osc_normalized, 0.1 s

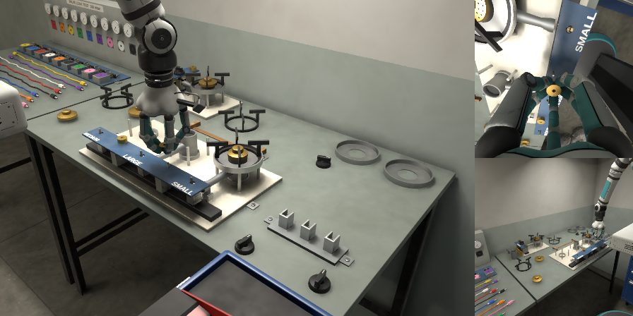R 431 -138 128, -1 1 -100, -76 65 1, 20, tips 0 -17 147, 16 -5 147, 10 15 147, -11 15 147, -17 -5 146. Base. Camera -88 -809 589, 65 56 -51, 66 -75 0

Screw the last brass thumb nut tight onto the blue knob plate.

[-0.002, -0.003, -0.016, 0.000, 0.000, 0.000, 0.93, 0.000, 0.000, 0.000, 0.000, 0.000, 0.000, 0.000, 0.000, 0.000, 0.000, 0.000, 0.000, 0.000, 0.000, 0.000, 0.000, 0.000, 0.000]
